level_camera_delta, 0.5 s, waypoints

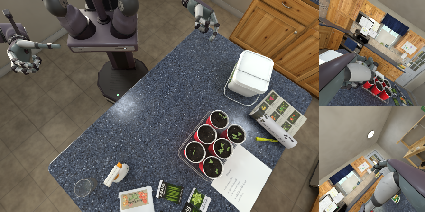R -377 437 327, 97 -3 -24, -23 -32 -92, 114, tips 15 -25 137, 24 109 141, 6 109 141, -9 32 71, -22 32 63. L 175 445 442, -12 35 -93, -99 4 14, 0, tips 44 -85 94, 21 -87 141, 6 -31 67, -9 -29 61, -21 -30 56. Camera 834, 4 94 33, 100 -4 0

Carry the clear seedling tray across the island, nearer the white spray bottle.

R500500500500500500500t500500500i500500500m500500500r500500500l500500500 L484573413535502467500t501500500i500500500m500499500r501500500l500500500
